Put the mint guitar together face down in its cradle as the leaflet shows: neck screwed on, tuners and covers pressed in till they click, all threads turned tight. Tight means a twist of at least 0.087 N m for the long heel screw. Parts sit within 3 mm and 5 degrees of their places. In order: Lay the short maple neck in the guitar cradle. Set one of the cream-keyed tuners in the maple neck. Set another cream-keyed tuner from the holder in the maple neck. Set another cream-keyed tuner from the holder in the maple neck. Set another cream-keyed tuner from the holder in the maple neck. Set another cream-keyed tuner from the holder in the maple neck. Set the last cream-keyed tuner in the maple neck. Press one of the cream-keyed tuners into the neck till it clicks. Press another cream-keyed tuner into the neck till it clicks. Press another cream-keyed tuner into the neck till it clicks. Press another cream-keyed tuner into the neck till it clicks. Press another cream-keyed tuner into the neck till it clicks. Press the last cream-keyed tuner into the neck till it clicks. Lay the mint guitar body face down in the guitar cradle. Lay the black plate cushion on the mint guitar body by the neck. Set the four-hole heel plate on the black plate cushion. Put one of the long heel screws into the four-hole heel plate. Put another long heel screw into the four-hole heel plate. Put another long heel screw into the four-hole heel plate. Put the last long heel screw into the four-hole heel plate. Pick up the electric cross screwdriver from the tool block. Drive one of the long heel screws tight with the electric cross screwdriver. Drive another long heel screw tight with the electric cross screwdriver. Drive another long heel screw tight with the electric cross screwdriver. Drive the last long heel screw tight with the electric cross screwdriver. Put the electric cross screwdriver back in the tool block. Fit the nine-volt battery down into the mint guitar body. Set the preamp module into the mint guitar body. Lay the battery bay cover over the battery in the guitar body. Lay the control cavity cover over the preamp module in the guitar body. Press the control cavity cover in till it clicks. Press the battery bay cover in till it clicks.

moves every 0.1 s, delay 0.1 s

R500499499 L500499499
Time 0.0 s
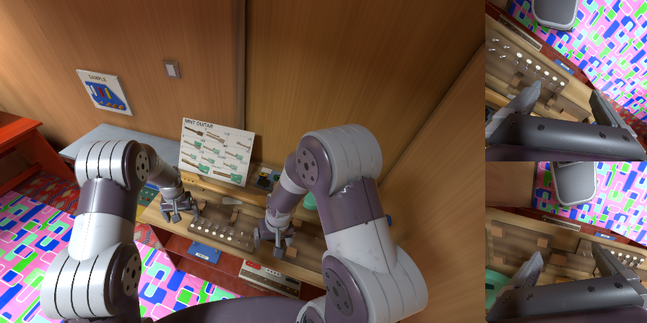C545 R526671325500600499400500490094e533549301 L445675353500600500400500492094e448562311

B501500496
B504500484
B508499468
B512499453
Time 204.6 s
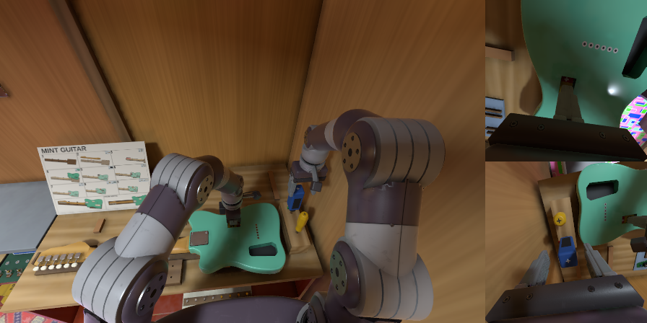C545 R550641355499600501400499490066e547544298 L492681352500600500509500400000e474570310

hold
hold
L491492509501507501540
L482484521503514503540
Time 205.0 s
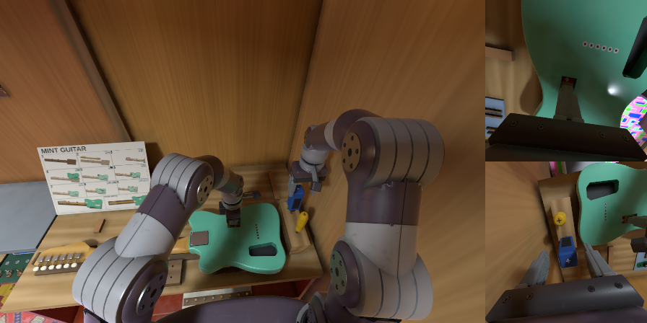C545 R550641355499600501400499490066e546544298 L491681353499600500507500400000e474570310

L475482531504520504539
L470486537504524505500
L468491541504526506500
L467496543504526506500
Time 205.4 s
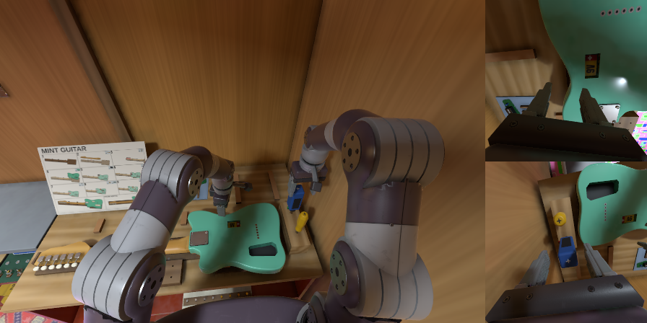C545 R550641355499600501400499490066e546544298 L480674367494600506476505403054e469570313

L467499542504526506500
L467499542505526506500
L467499542505526506500
L468499543505527506500
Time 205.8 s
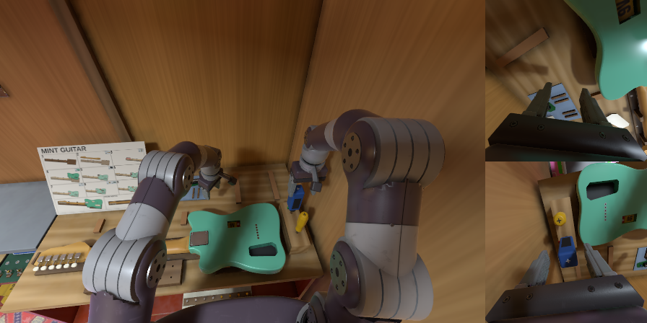C545 R550641355499600501400499490066e546544298 L468674383491599513445506417054e463576319

L469500542505527506500
L469501542505526506500
L470506540506525506500
L472513538506523505500
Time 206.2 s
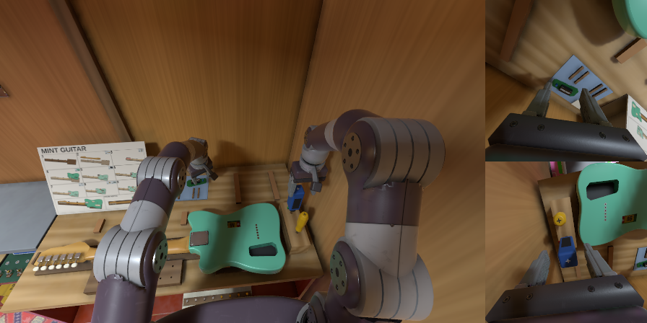C545 R550641355499600501400499490066e547544298 L455674402490597523417504445054e456586327

L476521532505520504500
L481527526505516504500
L487526518504511503500
L492522511503507502500
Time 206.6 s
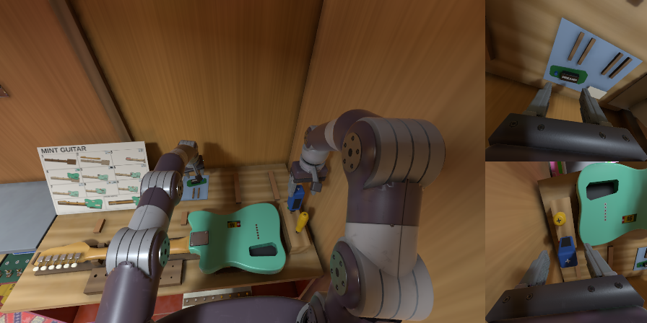C545 R550641355499600501400500490066e547544297 L445682416492595532404501472054e450603332

L497512505
L499504500502501500500
hold
hold
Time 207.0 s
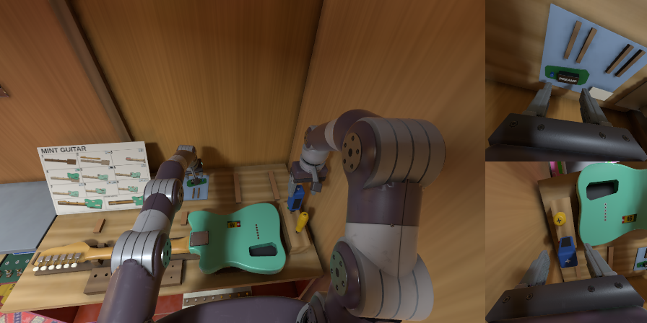C545 R550641355499600501400500490066e547544297 L442688419492593535402500479054e449612333

hold
hold
L500506499
L499513499
L499516499
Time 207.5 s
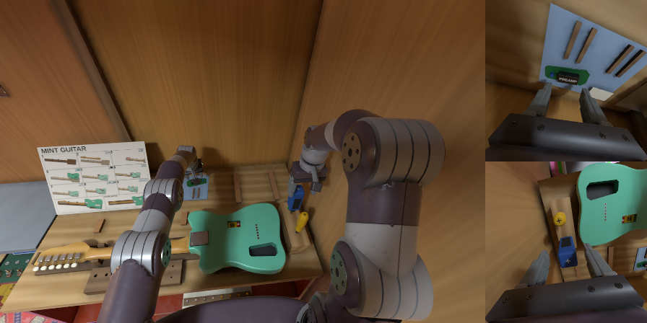C545 R550641355499600501400500490066e547544298 L442690419492593535402500479054e449613333

L499516498
L500509498
L500502498
hold
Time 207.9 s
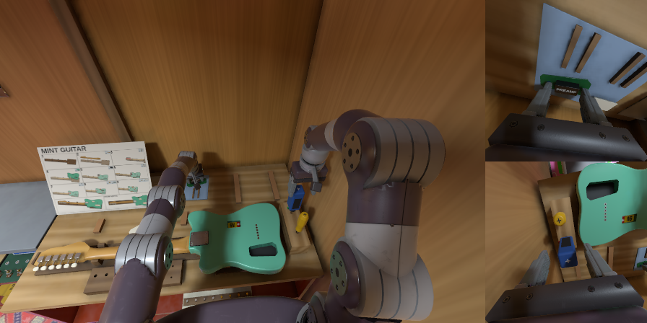C545 R550641355499600501400500490066e547544297 L442696419493593535402500479054e449619333

hold
hold
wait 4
L500499498500501500480
hold
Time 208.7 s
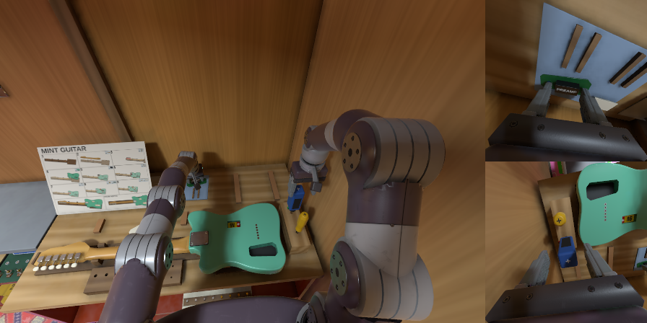C545 R550641355499600501400500490066e547544298 L442696419492593535402500479054e449619333

hold
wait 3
L501493497
L502482496500502500500
L506476491500507500500
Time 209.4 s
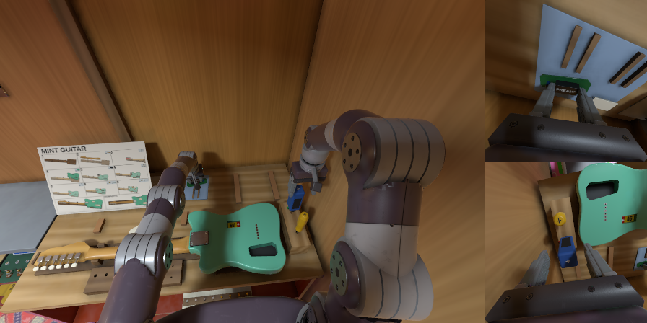C545 R550641355499600501400500490066e547544297 L442695419493593535402500480043e449618333

L511480483500514500500
L516483477500520500500
L520483472500524500500
L522482470499526500500
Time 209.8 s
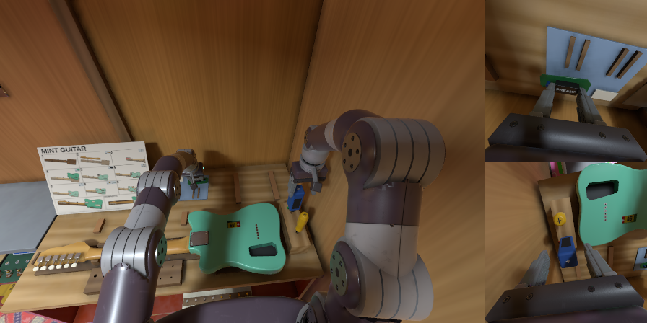C545 R550641355499600501400499490066e547544298 L447687413499593536400500498043e449600331

L522482470499527500500
L523483471499527500500
L523484471499527499500
L523485470499527499500
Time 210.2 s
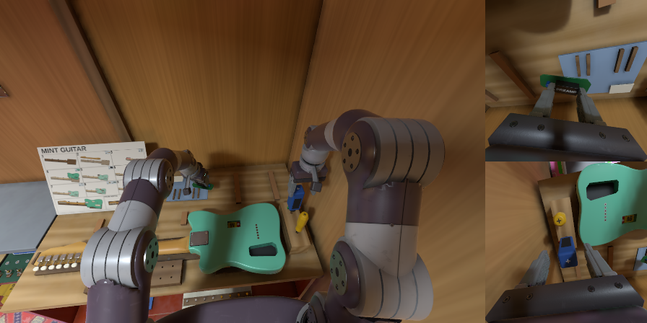C545 R550641355499600501400499490066e547544298 L456680401512593534407499536043e450585325

L523487470500528500500
L524490470500528500500
L524492471499527499500
L523494470499527499500
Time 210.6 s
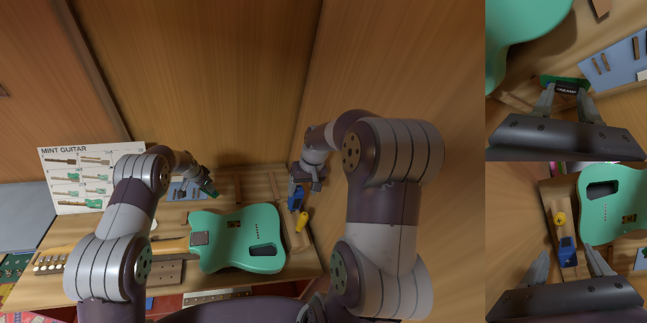C545 R550641355499600501400499490066e547544298 L466675389524593526428499570043e451577319

L523496470499527500500
L523497470500527500500
L523498470500527500500
L523499470499527499500
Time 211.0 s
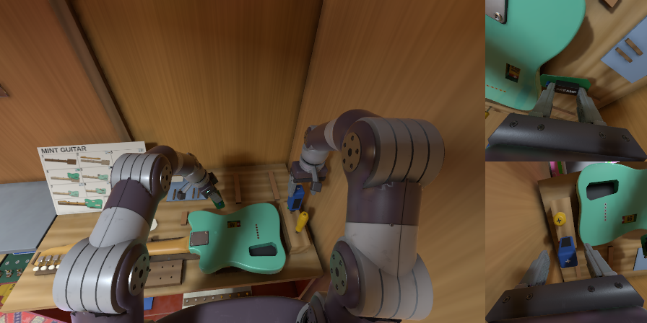C545 R550641355499600501400500490066e547544298 L476673376533593514461499592043e454573315

L523499470499528499500
L523499470500527500500
L523499469500527500500
L522500469500527500500
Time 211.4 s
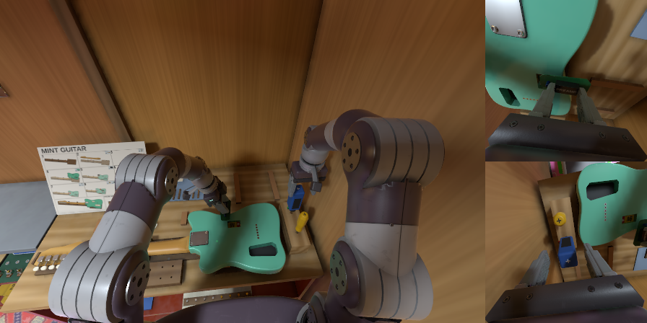C545 R550641355499600501400500490066e547544298 L485673364536593500500500600043e458572312

L522501469499527500500
L522501469499527499500
L521501470500526499500
L521501469500526500500
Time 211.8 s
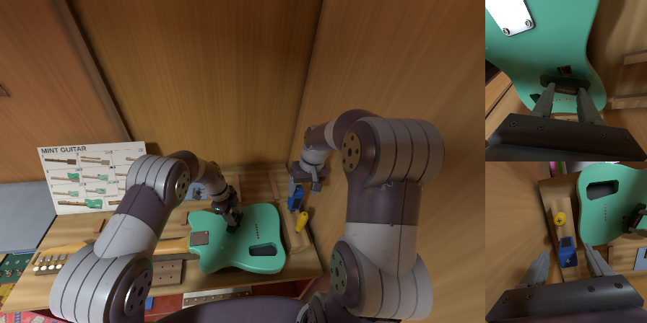C545 R550641355499600501400500490066e546544298 L495673351532593486540500592043e464571310

L521501469500526500500
L521502469500526500500
L521502469499526500500
L521501469499527499500
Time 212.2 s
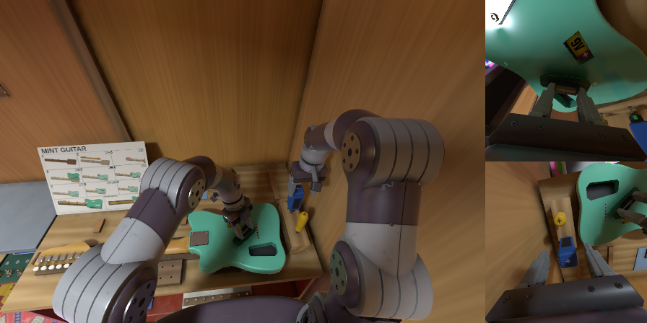C545 R550641355499600501400500490066e546544298 L503674339526594476569500573043e472571307

L521501469500527499500
L520502469500526500500
L519502470500525500500
L517501473500523499500
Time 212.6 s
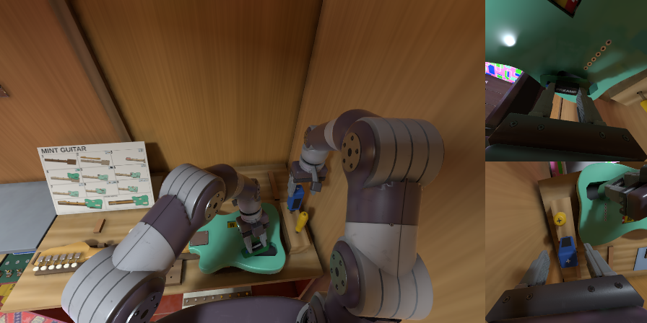C545 R550641355499600501400500490066e546544298 L512675326514594467592500540043e481571303

L514500479500518499500
L509500487499511500500
L503499494499505500500
L500499498
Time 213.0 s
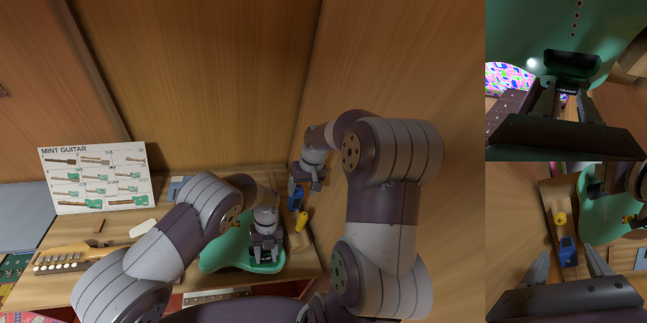C545 R550641356499600501400499490066e546544298 L519676316503593464600501509043e487572299

hold
hold
hold
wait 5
Re500501500 L499500508e502499507
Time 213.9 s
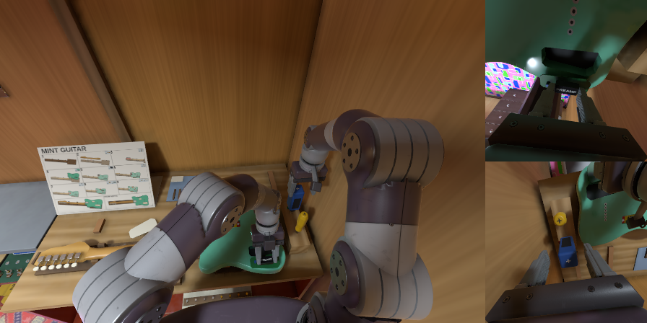C545 R550641356499600501400499490066e546544298 L520676315502593464600500507043e488572299

L498500517e501503513
Re500502500 L498501520e502502516
Re500502500 L499501520e504500517
L498503515501500500500e503502513
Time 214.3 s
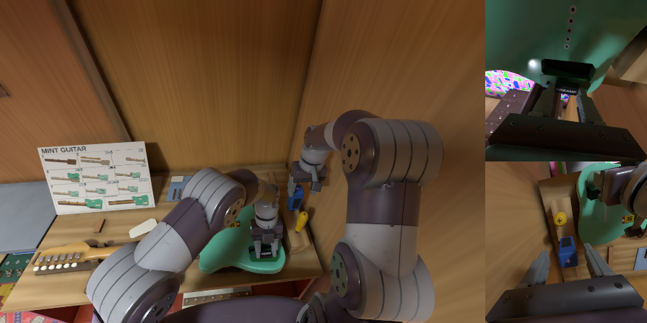C545 R550641356499600501400499490066e546544298 L520677322502593464600500508043e489573304

Re500500501 L498504509e501504508
Re500502500 L499503504e501503504
hold
hold
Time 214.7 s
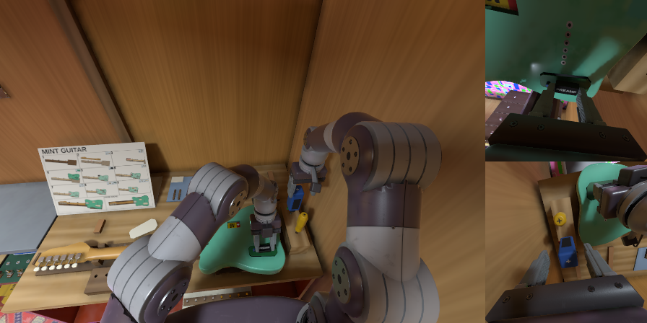C545 R550642355499600501400499490066e546545298 L519679326502593464600500507043e490575308

hold
hold
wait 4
L499499499500499500500
L499500499
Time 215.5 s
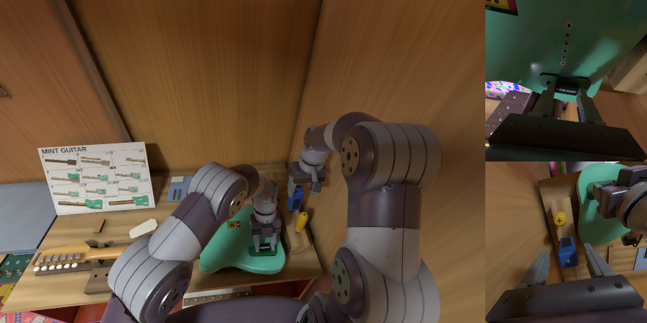C545 R550642355499600501400499490066e546545298 L519679326502593464600500508043e490575308

L499501499
L499502499
L499502499
L499502499
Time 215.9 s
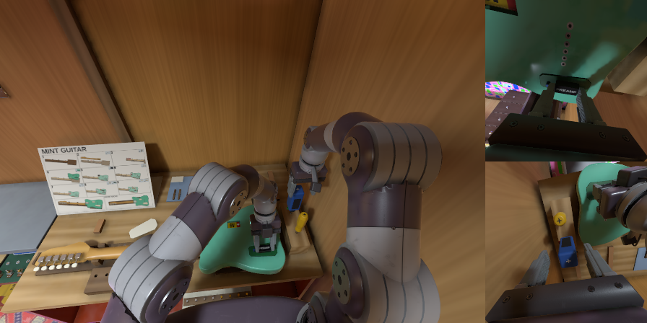C545 R550642355499600501400499490066e546545298 L519680326503593464600500508043e490575308

L499503499
hold
hold
hold
